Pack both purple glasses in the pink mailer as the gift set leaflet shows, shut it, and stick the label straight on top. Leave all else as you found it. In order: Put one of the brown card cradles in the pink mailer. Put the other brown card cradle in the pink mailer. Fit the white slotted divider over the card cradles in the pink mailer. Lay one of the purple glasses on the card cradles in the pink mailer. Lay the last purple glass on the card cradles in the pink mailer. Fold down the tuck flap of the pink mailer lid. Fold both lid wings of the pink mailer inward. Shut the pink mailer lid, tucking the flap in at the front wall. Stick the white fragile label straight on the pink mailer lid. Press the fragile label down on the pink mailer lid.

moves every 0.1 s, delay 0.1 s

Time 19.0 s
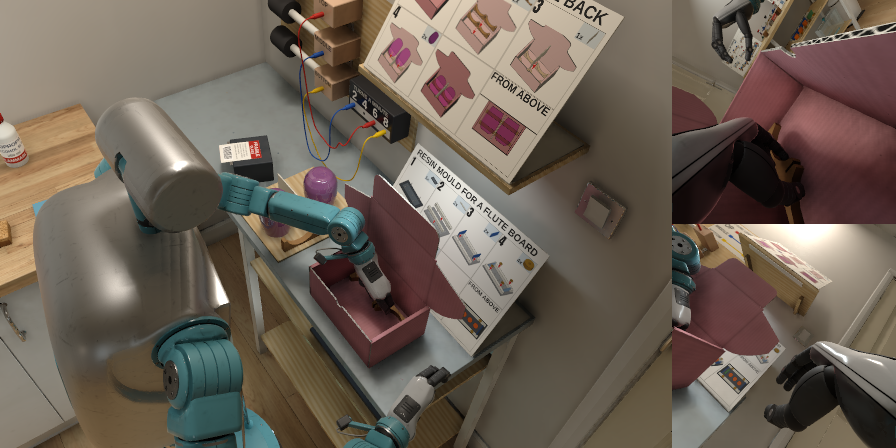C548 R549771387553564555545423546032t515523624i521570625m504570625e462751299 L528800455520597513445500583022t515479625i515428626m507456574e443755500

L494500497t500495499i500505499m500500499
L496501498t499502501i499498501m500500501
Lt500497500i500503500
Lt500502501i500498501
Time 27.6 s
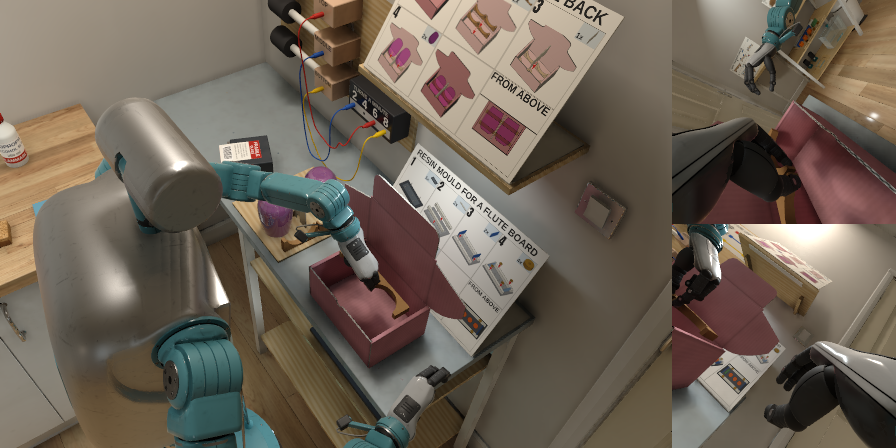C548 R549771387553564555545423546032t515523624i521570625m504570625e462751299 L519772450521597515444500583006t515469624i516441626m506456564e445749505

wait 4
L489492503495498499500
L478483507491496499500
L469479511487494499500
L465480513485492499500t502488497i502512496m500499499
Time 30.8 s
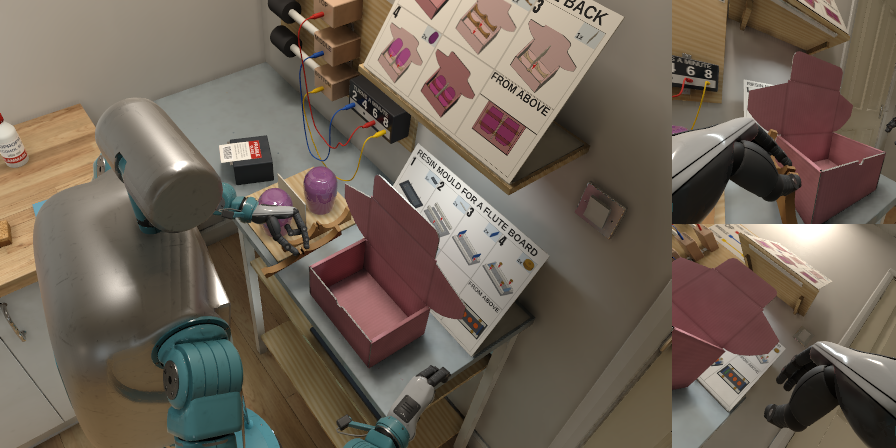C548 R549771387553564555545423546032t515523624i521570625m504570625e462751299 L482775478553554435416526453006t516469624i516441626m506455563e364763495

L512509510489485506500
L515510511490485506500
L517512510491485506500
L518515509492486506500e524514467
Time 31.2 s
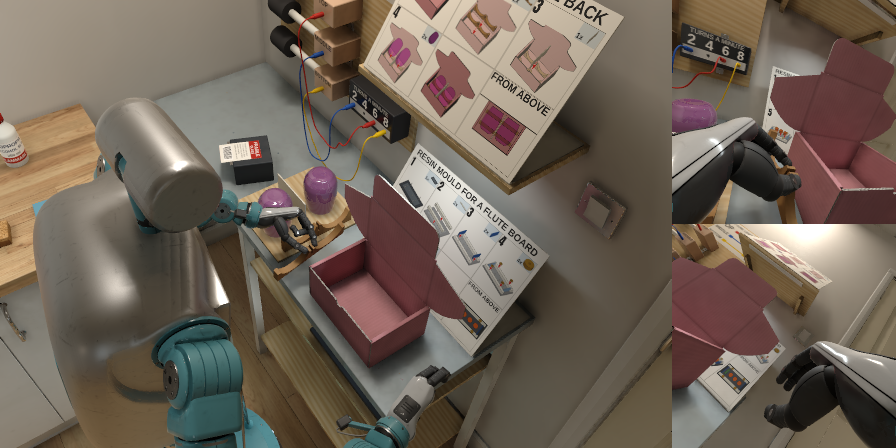C548 R549771387553564555545423546032t515523624i521570625m504570625e462751299 L487779483563548439427510433006t516469624i516441626m506455563e369771479

L512519505495490504500e513507485
L505522502t500488497e502501498
L501522501e498499501
L500519500e498499502
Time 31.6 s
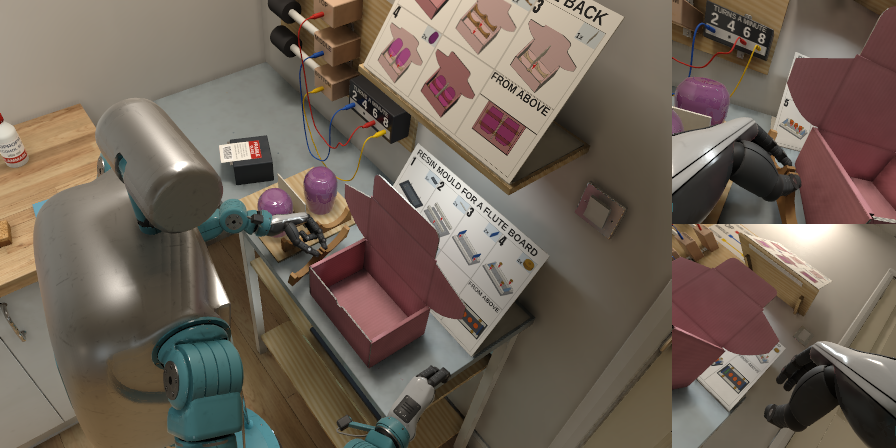C548 R549771387553564555545423546032t515523624i521570625m504570625e462751299 L492787486568548445437500422006t516469624i516441626m506455563e375775472

L500516500e498499502
L500512500t501491497i502509497e499499502
L500506500t500497499i500503499e499500501
Lt500501500i500499500
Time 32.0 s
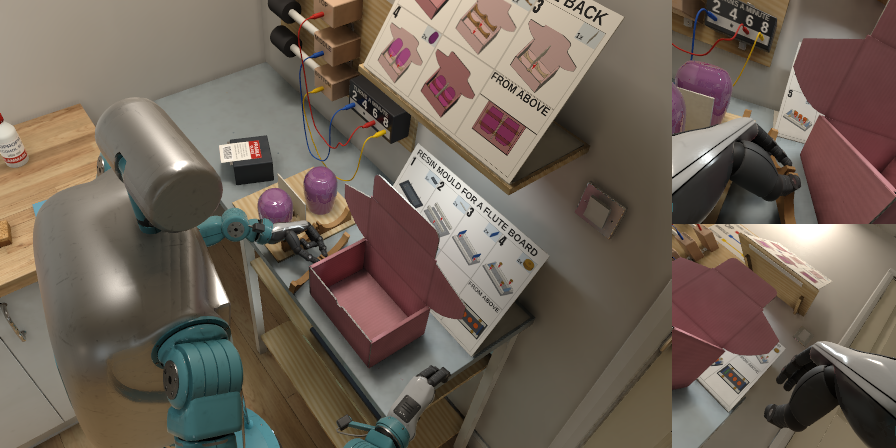C548 R549771387553564555545423546032t515523624i521570625m504570625e462751299 L492794486568548445437501422006t515469624i516441626m506455563e374774473

Lt500501500
Lt500502500i500498500
Lt500502500i500498500
Lt500506500i499493500m500500502
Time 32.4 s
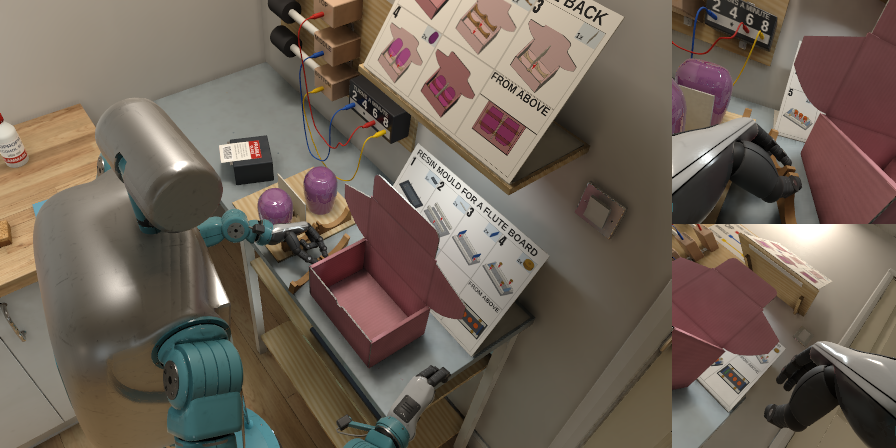C548 R549771387553564555545423546032t515523624i521570625m504570625e462751299 L492794486568548445437501422010t515471624i516438626m506455563e374774473

Lt500506500i499492499m500499504
Lt500504500m500501505
Lt500501500i500497500m500502507
Lt500499500m500501505
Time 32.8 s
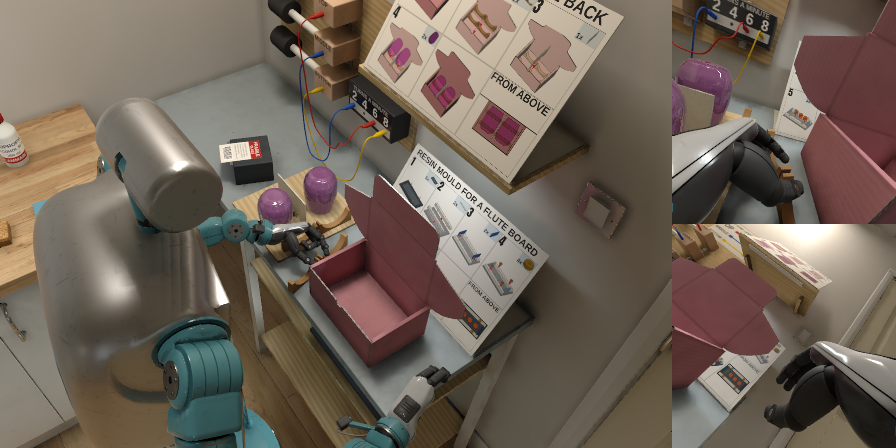C548 R549771387553564555545423546032t515523624i521570625m504570625e462751299 L492794486568548445437501422019t515477624i515431625m506455567e374774473

hold
Lm500500502
Lm500500502
L500500500501500501500
L500499500504500506500m500500502
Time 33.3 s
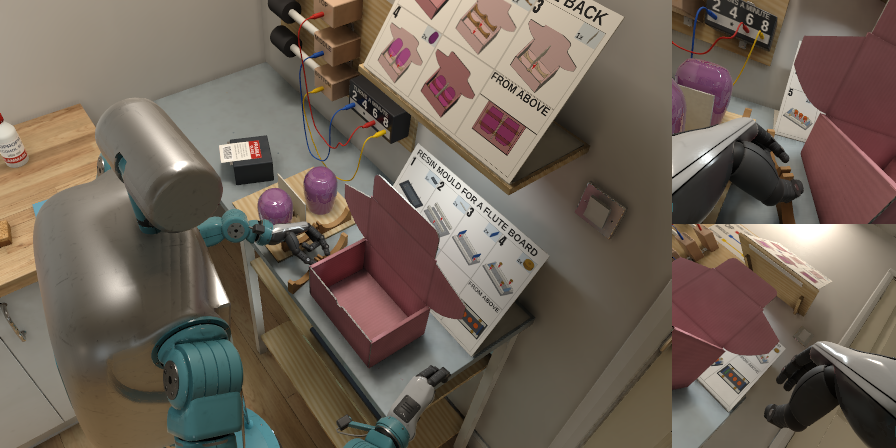C548 R549771387553564555545423546032t515523624i521570625m504570625e462751299 L492794486568548445437501422018t515476624i515430626m507456572e374774473

L499499500508500511500e508503496
L499498500511501514500e509503502
L499498500512501514500
L500498500512501515500e514503507
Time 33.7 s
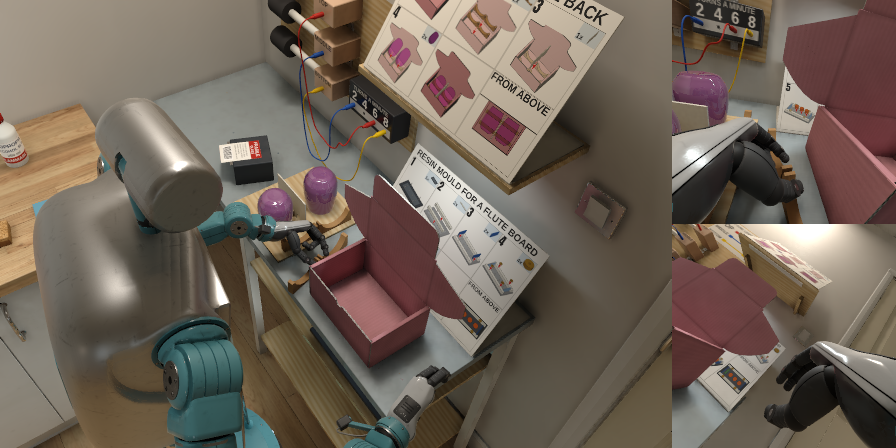C548 R549771387553564555545423546032t515523624i521570625m504570625e462751299 L492794486559564451436500423018t515476624i515430626m507456574e377775472

L500498500512501515500e516502514
L501498500512500515500
L502498499512500514500
L503497497512500514500e526504505
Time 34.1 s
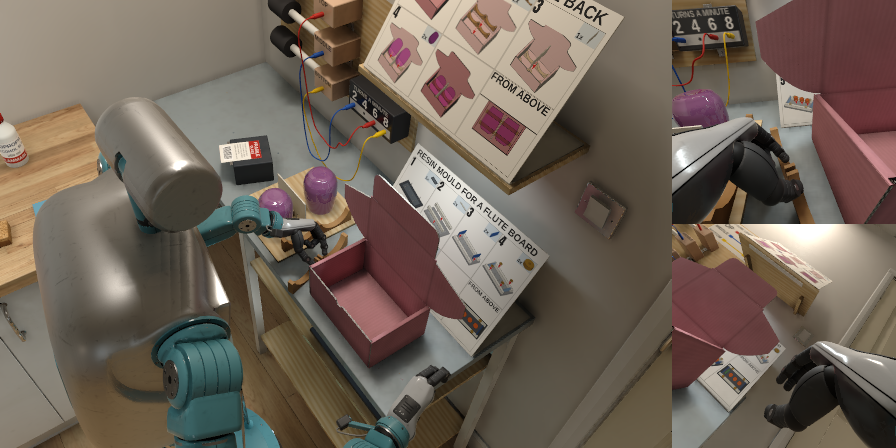C548 R549771387553564555545423546032t515523624i521570625m504570625e462751299 L491794486543583464436500423018t515476624i515430626m507456574e384777475

L503497497512500515500e527502513
L502498498512500515500e528500518
L502499499512501515500
L503498498512501515500
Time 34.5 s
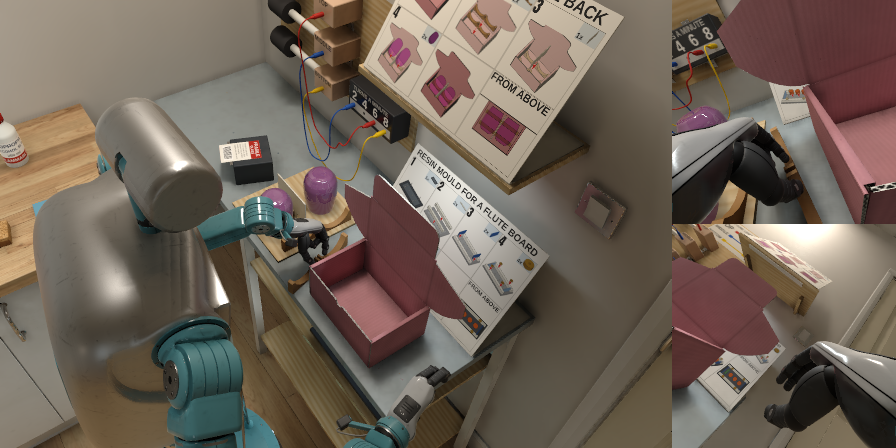C548 R549771387553564555545423546032t515523624i521570625m504570625e462751299 L491794486524595480436500423018t515476624i515430626m507456574e395778479

L503498497512500514500e531497509
L503498497511500513500e528494514
L502499499509500511500
L501499499505500507500
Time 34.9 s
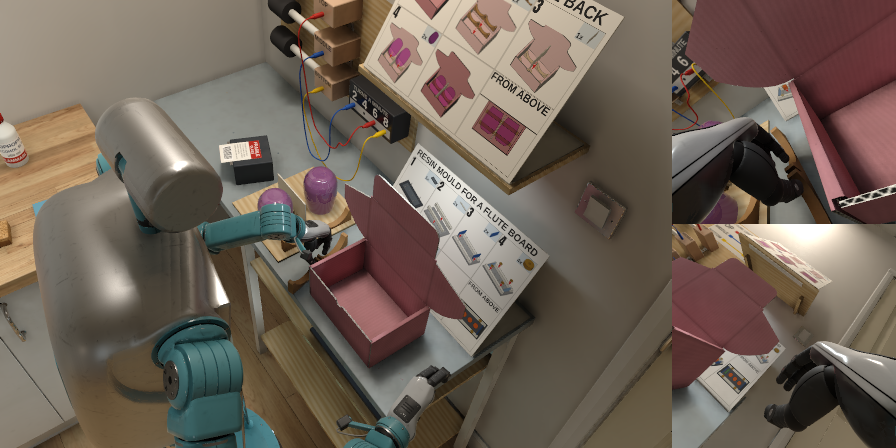C548 R549771387553564555545423546032t515523624i521570625m504570625e462751299 L492793486504600497436500423018t515476624i515430626m507456574e408776483

hold
hold
hold
hold
hold
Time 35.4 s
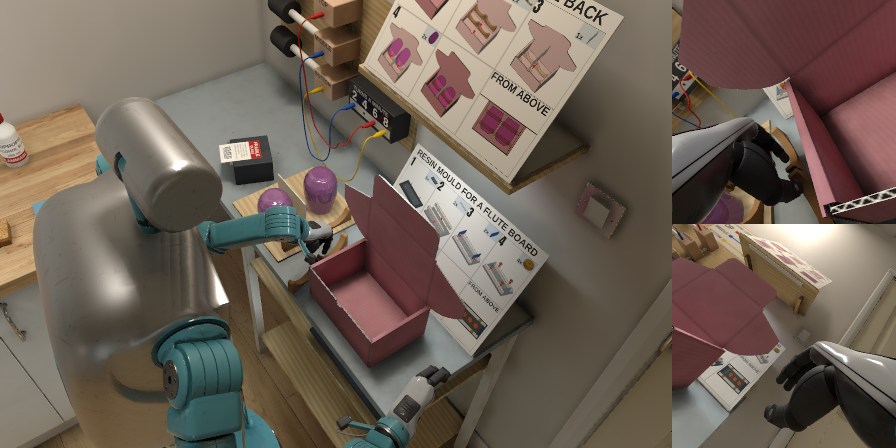C548 R549771387553564555545423546032t515523624i521570625m504570625e462751299 L492793485500600500436500423018t515476624i515430626m507456574e411776483

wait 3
L500502499
L501504499501501500500t500497500i500505500
L501504499t500495500i500507500
Lt500495500i500507500
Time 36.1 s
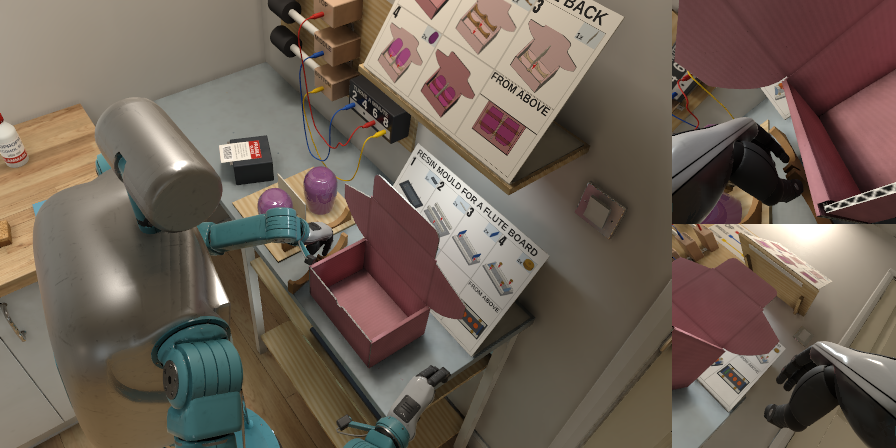C548 R549771387553564555545423546032t515523624i521570625m504570625e462751299 L492794485500600500435500424015t515475624i515432626m507456574e411776483

Lt500495500i501507500
Lt500496500i501507500
Lt500498499i501505498
Lt500493498i501509497m500500499
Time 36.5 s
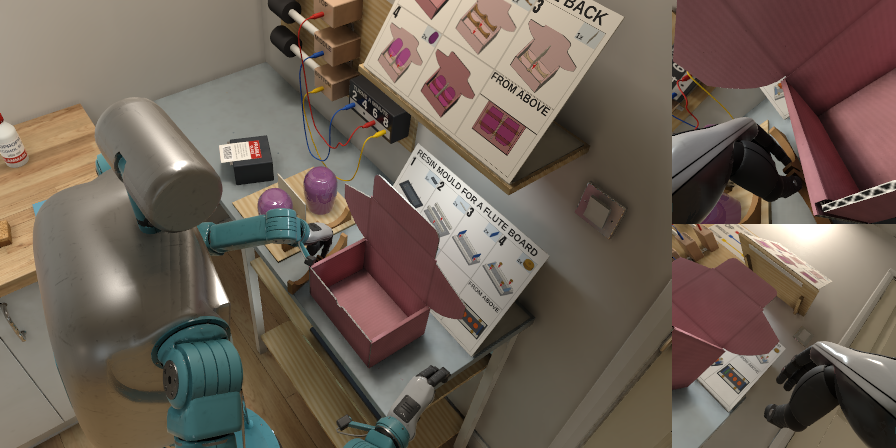C548 R549771387553564555545423546032t515523624i521570625m504570625e462751299 L492794485500600501435501424009t515471625i516438627m507456574e411776483

Lt501487496i502513495m500500497
Lt501486496
Lt502485496i502513496m500500497
Lt501486496m500500497
Lm500500497
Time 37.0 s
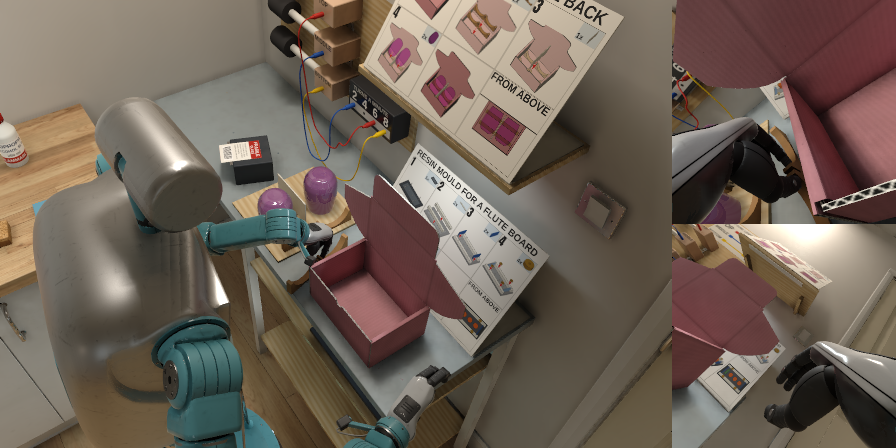C548 R549771387553564555545423546032t515523624i521570625m504570625e462751299 L492794485500600500435500424008t515471624i516439625m507456571e411776483

Lm500500497
hold
Lm500500497
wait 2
L499486502499502500500t502486496m500500497
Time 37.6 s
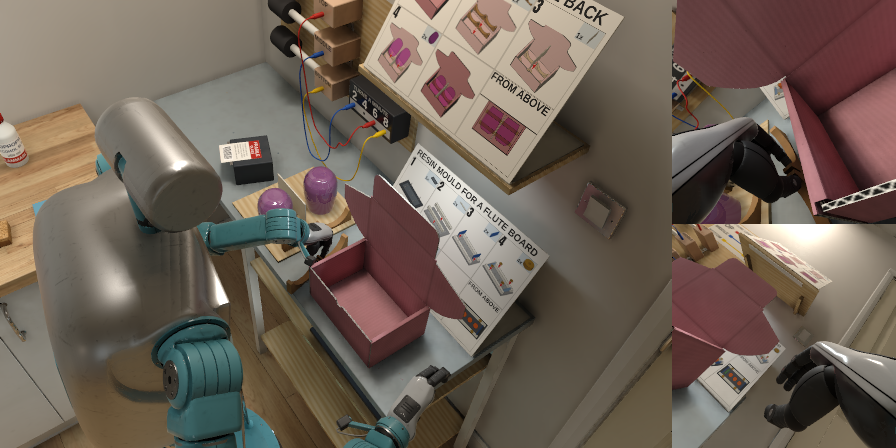C548 R549771387553564555545423546032t515523624i521570625m504570625e462751299 L492794485500600501435500424008t515470624i516440626m507456566e411776483

L497473504498504500500
L493471510497510500500e502495518
L489476515496515500500e492494526
L487479516495518499500
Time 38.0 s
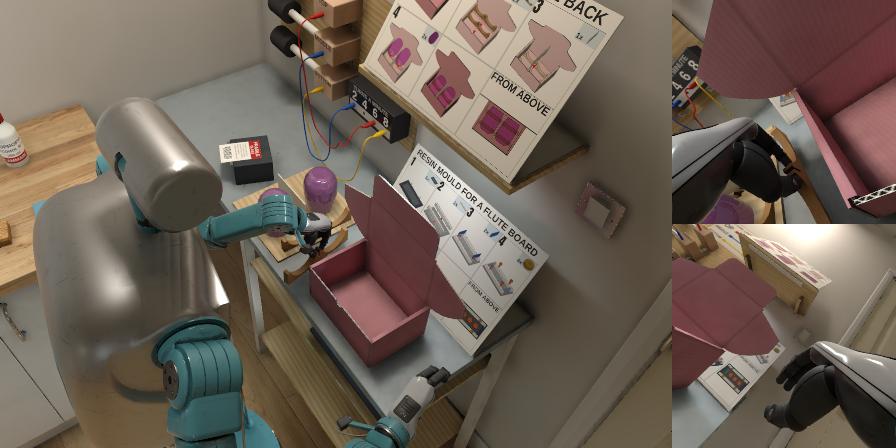C548 R549771387553564555545423546032t515523624i521570625m504570625e462751299 L490786487500600498430499429007t516470624i516439626m507456563e412775487

L487481514495519499500
L487483512495519499500
L488483509495518499500
L489482505495518499500
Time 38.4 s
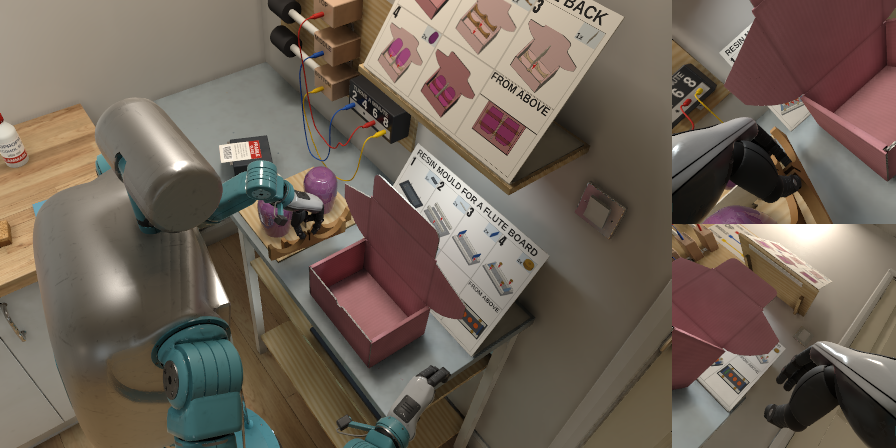C548 R549771387553564555545423546032t515523624i521570625m504570625e462751299 L485778493500600491413496451007t516470624i516439626m507456563e406772497

L491481501495519499500
L492481496495519499500e498490517
L493482492495518498500e497487522
L496482487496518498500e499485522
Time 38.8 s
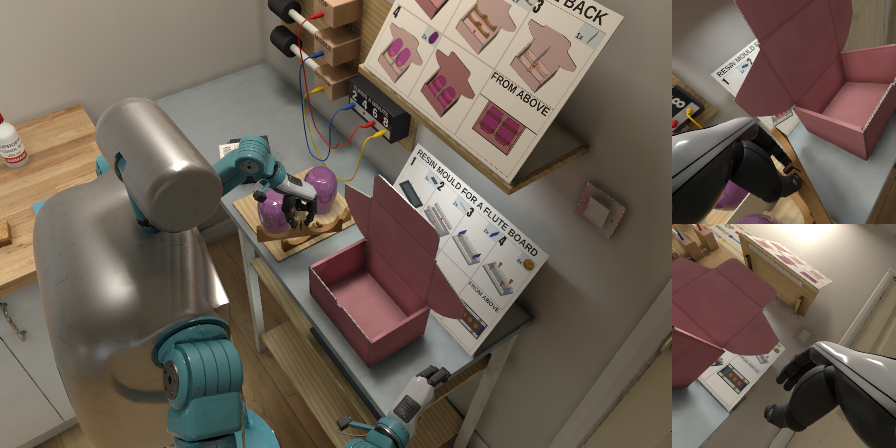C548 R549771387553564555545423546032t515523624i521570625m504570625e462751299 L481770493499599484403495477007t516470624i516439626m507456563e404768504

L498483483496519498500e502484522
L501485480496519498500e508488515
L504487478497519498500
L508489476497518497500
